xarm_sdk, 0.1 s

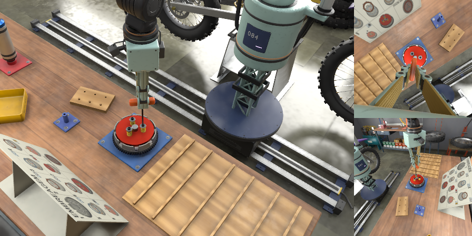R 916 -21 218, 0 0 -100, -68 -73 1, 16. Base. Camera 1454 472 960, -55 -37 -75, -61 79 6
arm.set_servo_cartesian([915.8, -21.2, 217.9, 179.7, -0.1, -42.8])
arm.set_gripper_position(77)
base.move(0.0, 0.0, 0.0)

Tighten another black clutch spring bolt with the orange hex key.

arm.set_servo_cartesian([915.8, -21.2, 213.9, 179.7, -0.1, -42.2])
arm.set_gripper_position(6)
base.move(0.0, -0.1, 0.0)
